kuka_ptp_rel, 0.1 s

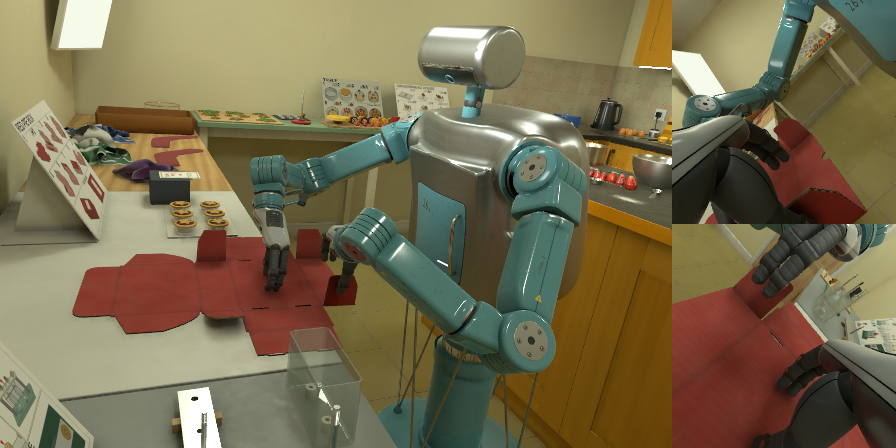R joints 72 19 -59 91 72 -72 -32, 536 4 18, 11 0 -99, 5 100 1, 56, tips 15 11 124, 21 81 125, 4 83 125. L joints 41 32 -20 114 93 -83 -45, 432 94 65, -2 -40 -92, 5 91 -40, 67, tips 15 -5 125, 21 -87 125, 4 -88 126. Torso joints 188. Base. Camera 784 923 458, -36 -88 -31, -93 35 10

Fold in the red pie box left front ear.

R: GRIP(61.2)
R: SET_thumb({thumb_x 0.0, thumb_y -1.1, thumb_z -0.2})
R: SET_index({index_x 0.2, index_y 0.9, index_z 0.5})
L: PTP_REL {A1 0.02, A2 -1.78, A3 -2.13, A4 -0.21, A5 -2.42, A6 1.27, A7 0.54}
L: GRIP(63.6)
